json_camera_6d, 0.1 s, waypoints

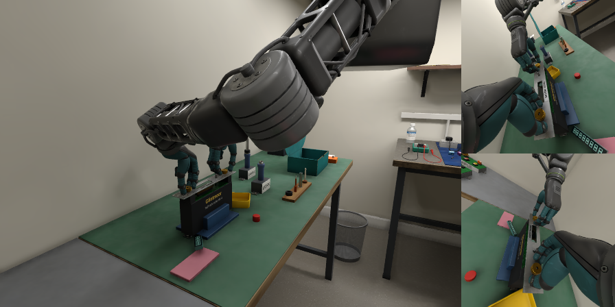R -22 53 929, 2 97 24, -80 16 -58, 33, tips 15 22 124, 24 71 125, 6 71 125, -10 40 66. L -121 94 777, 1 97 24, -27 23 -93, 33, tips 15 -22 124, 23 -71 126, 6 -71 125, -10 -40 66. Base. Camera 432, -1 -97 -24
{"right": {"position": [-0.022, 0.053, 0.929], "rotation": [0.604, 0.179, -0.777, -0.797, 0.160, -0.582], "gripper": 0.033, "thumb": [0.015, 0.022, 0.124], "index": [0.024, 0.071, 0.125], "middle": [0.006, 0.071, 0.125], "ring": [-0.010, 0.040, 0.066]}, "left": {"position": [-0.121, 0.094, 0.777], "rotation": [0.963, 0.056, -0.263, -0.269, 0.232, -0.935], "gripper": 0.033, "thumb": [0.015, -0.022, 0.124], "index": [0.023, -0.071, 0.126], "middle": [0.006, -0.071, 0.125], "ring": [-0.010, -0.040, 0.066]}, "base": [0.000, 0.000, 0.000]}

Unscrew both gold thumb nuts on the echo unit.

{"right": {"position": [-0.022, 0.054, 0.929], "rotation": [-0.012, 0.245, -0.970, -1.000, 0.010, 0.015], "gripper": 0.034, "thumb": [0.015, 0.023, 0.124], "index": [0.023, 0.071, 0.125], "middle": [0.006, 0.071, 0.125], "ring": [-0.010, 0.040, 0.066]}, "left": {"position": [-0.121, 0.094, 0.777], "rotation": [0.575, 0.189, -0.796, -0.818, 0.149, -0.556], "gripper": 0.034, "thumb": [0.015, -0.022, 0.124], "index": [0.024, -0.071, 0.126], "middle": [0.006, -0.071, 0.125], "ring": [-0.010, -0.040, 0.065]}, "base": [0.000, 0.000, 0.000]}
